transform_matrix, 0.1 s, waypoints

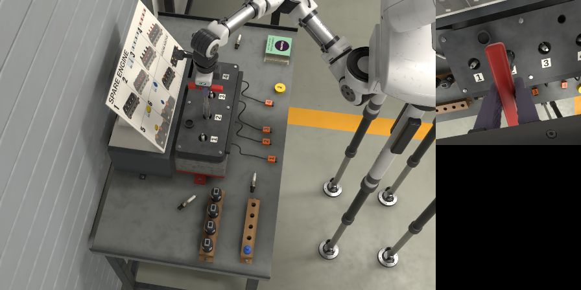R 720 78 323, 1 0 -100, 0 -100 0, 18. Base. Camera 530 1017 1681, 8 -48 -87, -99 -16 0
matrix: 1.000 0.005 0.007 0.720 0.005 -1.000 -0.004 0.078 0.007 0.004 -1.000 0.323; gripper: 0.018
base: 0.000 0.000 0.000

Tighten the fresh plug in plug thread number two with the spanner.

matrix: 1.000 -0.003 0.007 0.719 -0.003 -1.000 -0.001 0.077 0.007 0.001 -1.000 0.316; gripper: 0.000
